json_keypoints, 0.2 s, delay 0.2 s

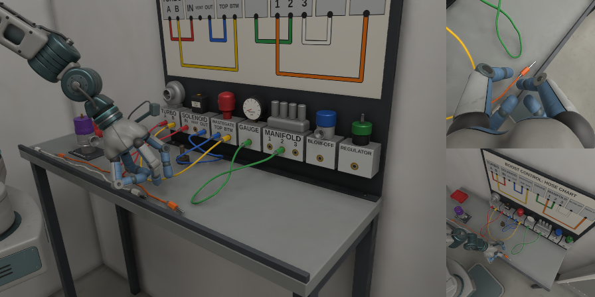R 409 -68 63, 35 -38 -86, -94 -16 -31, 34, tips 0 -33 158, 1 0 151, 0 20 124, -21 0 124. Base. Camera 61 -771 431, 57 74 -36, 78 -63 -5
{"arm": {"points": [367.3, -22.0, 166.3, 434.3, -63.3, 71.7, 383.7, -72.2, 55.1], "thumb": [0.0, -32.7, 158.0], "index": [1.1, 0.0, 151.3], "middle": [0.0, 20.4, 124.0], "ring": [-20.7, 0.0, 124.4]}, "base": [0.0, 0.0, 0.000]}

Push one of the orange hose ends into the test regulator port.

{"arm": {"points": [368.5, -24.6, 153.5, 432.5, -68.7, 58.1, 381.4, -74.3, 41.7], "thumb": [0.0, -33.1, 157.9], "middle": [0.0, 21.2, 124.7], "ring": [-20.5, 0.0, 123.9]}, "base": [0.1, 0.0, 0.000]}
